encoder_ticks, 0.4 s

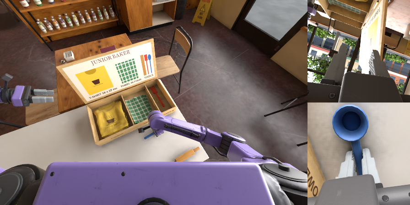R joints 28 21 107 101 -112 -109 165, 335 -14 15, 1 0 -100, -86 -52 0, 15. L joints 74 88 84 64 11 -101 113, 446 525 265, 31 -81 -49, 88 44 -17, 40. Torso joints 837. Base. Head 0 60. Camera 116 0 776, 50 0 -87, 0 -100 0
2371,2291,3261,3203,772,806,3928,15,2889,3046,3006,2781,2175,898,3335,40,837,0,0,2048,2048,2734

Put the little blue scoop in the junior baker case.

2371,2291,3259,3203,772,806,3930,9,2889,3046,3006,2781,2174,899,3335,40,837,0,0,2048,2048,2732
